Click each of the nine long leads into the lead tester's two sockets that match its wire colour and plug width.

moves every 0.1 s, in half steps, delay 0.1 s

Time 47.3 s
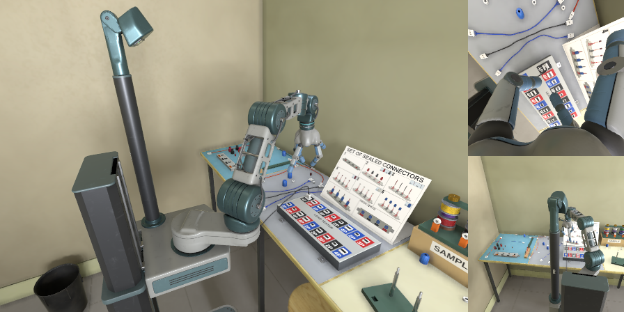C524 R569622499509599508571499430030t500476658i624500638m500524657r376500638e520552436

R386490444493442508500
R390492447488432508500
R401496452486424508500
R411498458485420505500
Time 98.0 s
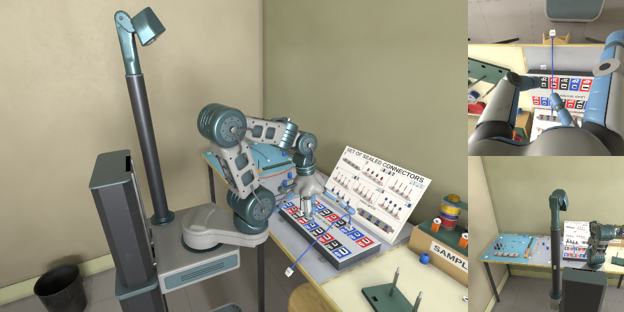C524 R558639424518598493532500595029t500476657i624500638m500524657r376500638e491545394

R473558486501478498500e527484463
R468572483501470496500
R458592480500462494500
R455602478500460494500
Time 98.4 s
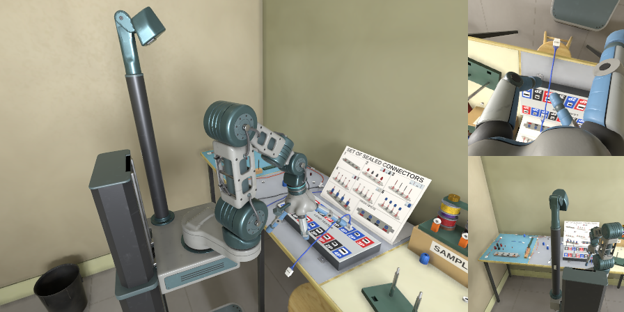C524 R551655420523597497512500599029t500476657i624500638m500524657r376500638e496542390

R454602480501460496500
R460590481501464496500
R468574483501470496500
R475554486501478496500
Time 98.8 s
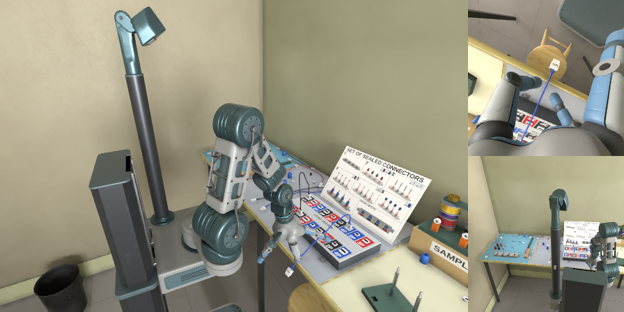C524 R543674416526597503486500599029t500476657i624500638m500524657r376500638e501547396

R484534492501484498500e503520508
R491518496501492498500e497512503
hold
hold
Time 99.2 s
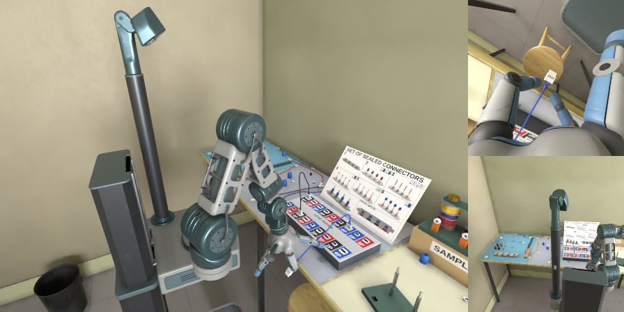C524 R540679415527596506479500598029t500476657i624500638m500524657r376500638e501550397

hold
hold
hold
R502508501497500501500
R502518501e510514512
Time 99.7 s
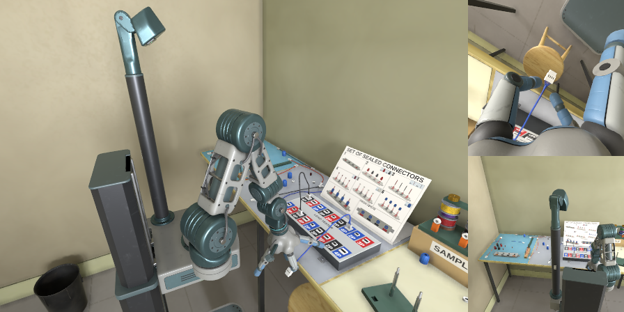C524 R541679416527596505479500598029t500476657i624500638m500524657r376500638e502550398

R502526501496500500500e508522518
R499526502496500500500e509526521
R499526502e509522516
R500524500e507518509
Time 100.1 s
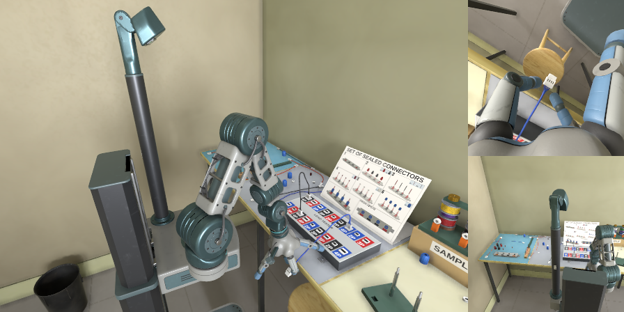C524 R541685416526597502479503598029t500476657i624500638m500524657r376500638e504555402

R499516497
R500510500500500500500
hold
hold
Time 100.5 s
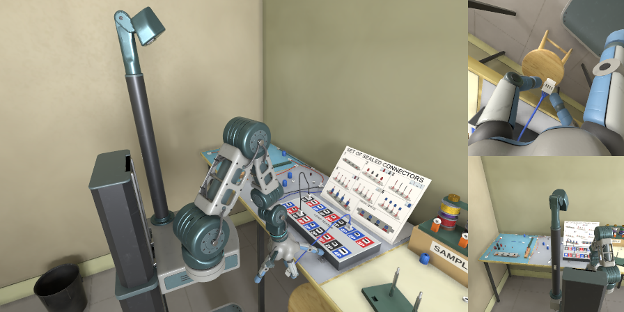C524 R541688416526597502479503598029t500476657i624500638m500524657r376500638e505557403

hold
Rt500505500m500496500
hold
Rt500505500m500495500
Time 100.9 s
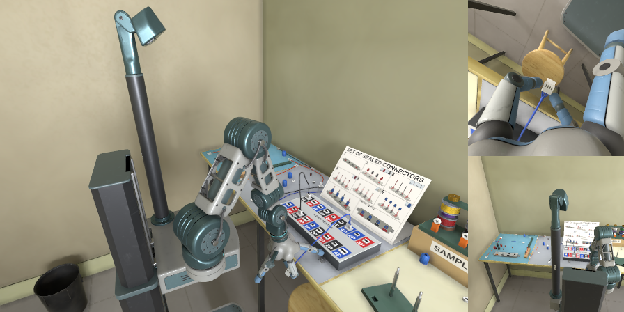C524 R541688416526597502479503598023t500480657i624500638m500521657r376500638e505556403

Rt500505500m500495500
Rt500501500m500499500
Rt500503498i499500501m500495497r502500502
Rt500506496i496500503m500490494r504500504
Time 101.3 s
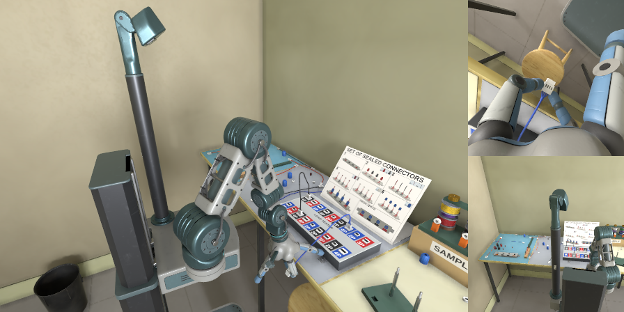C524 R541688416526597502479503598020t500482658i624500638m500520658r376500638e505556403

Rt500507496i493500506m500487493r507500506
Ri493500506r507500505
Ri493500505m500489495r507500505
Ri493500505r507500505
